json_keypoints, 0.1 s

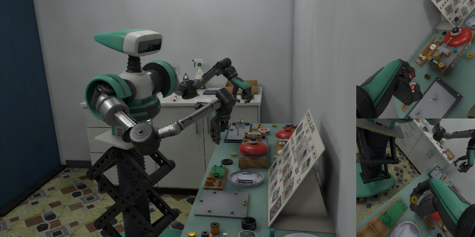R 463 -54 144, -1 -1 -100, -57 82 0, 17, tips 15 31 124, 24 64 125, 6 63 125, -10 43 56, -22 42 51. L 432 363 192, 0 0 -100, -100 9 0, 12, tips 18 -28 106, 18 -66 108, 6 -43 74, -10 -40 66, -22 -39 59. Base. Camera 1020 -1348 648, -47 84 -28, 88 47 -7
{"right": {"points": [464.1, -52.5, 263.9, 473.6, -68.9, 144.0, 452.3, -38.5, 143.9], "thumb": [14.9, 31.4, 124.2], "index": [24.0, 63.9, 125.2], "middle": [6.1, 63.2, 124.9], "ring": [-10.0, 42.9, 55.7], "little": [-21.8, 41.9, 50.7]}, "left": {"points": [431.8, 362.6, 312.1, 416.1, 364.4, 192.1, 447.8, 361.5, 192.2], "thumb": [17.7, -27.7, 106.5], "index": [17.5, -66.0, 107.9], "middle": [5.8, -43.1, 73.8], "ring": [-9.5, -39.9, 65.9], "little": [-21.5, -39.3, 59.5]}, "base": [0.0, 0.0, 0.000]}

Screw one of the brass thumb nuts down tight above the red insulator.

{"right": {"points": [456.0, -17.2, 271.6, 463.1, -26.1, 151.7, 447.6, -9.9, 151.6], "thumb": [15.9, 41.5, 121.0], "index": [23.0, 57.7, 123.4], "middle": [6.4, 58.4, 123.0], "ring": [-10.1, 43.2, 55.5], "little": [-21.4, 41.9, 50.6]}, "left": {"points": [431.6, 362.6, 312.2, 415.7, 364.4, 192.2, 447.8, 361.4, 192.2], "index": [17.4, -66.0, 107.3], "middle": [5.8, -43.2, 74.1], "ring": [-9.5, -39.8, 65.9], "little": [-21.3, -39.3, 58.9]}}
